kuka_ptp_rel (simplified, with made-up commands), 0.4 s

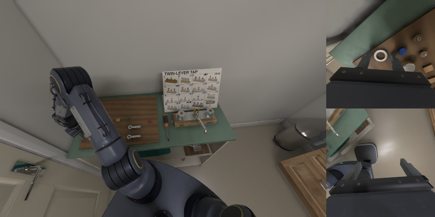R joints 28 -6 23 82 -18 101 -9, 331 -349 1287, 0 0 -100, 0 -100 0, 110. L joints 49 35 -45 95 33 42 -24, 130 633 881, 0 0 -100, 99 -15 0, 54. Torso joints 577. Base. Head 25 52. Camera 40 34 1584, 56 26 -78, 43 -90 0

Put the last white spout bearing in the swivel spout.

R: PTP_REL {A1 -0.01, A2 0.02, A3 0.03, A4 -0.11, A5 -0.01, A6 0.10, A7 0.01}
L: PTP_REL {A1 -0.71, A2 0.39, A3 -1.13, A4 -0.02, A5 0.87, A6 0.39, A7 -0.54}
L: GRIP(13.6)
